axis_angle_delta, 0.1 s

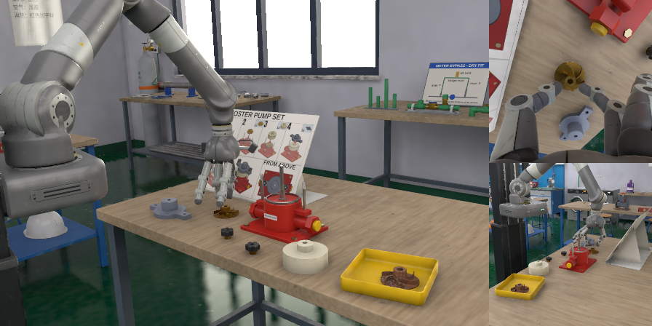R 569 127 63, -4 -3 -100, -80 -60 5, 30, tips 0 -28 175, 30 119 162, 0 26 178, -30 125 157. Base. Camera -169 -1080 484, 54 81 -23, 82 -57 -5

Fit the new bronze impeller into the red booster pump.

position: 0.0 0.0 -2.1; rotation: -0.29 0.51 0.81 0.2; gripper: 3.0; thumb: 0.0 0.1 0.0; index: 0.0 0.6 -0.6; middle: 0.0 -0.1 0.0; ring: 0.0 0.0 0.1
base: 0.0 0.0 0.0
